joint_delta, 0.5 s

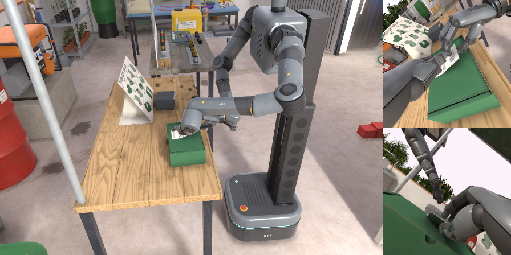R joints 40 5 -105 71 -49 -87 122, 449 159 902, 77 13 -62, 62 9 78, 9, tips 18 41 122, 25 66 124, 6 68 124, -14 68 121. L joints 13 72 -32 105 102 -53 -60, 478 294 913, 1 -4 -100, -28 96 -4, 28, tips 58 -103 74, 33 -142 97, 6 -153 101, -22 -144 97. Torso joints 773. Base. Camera 495 1281 1655, -3 -83 -55, -100 6 -3

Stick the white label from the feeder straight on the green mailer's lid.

R500500500500500500500499t500501501i500500500m500500500r500500500 L500500500500500500499499t499500500i501500500m500500500r500500500
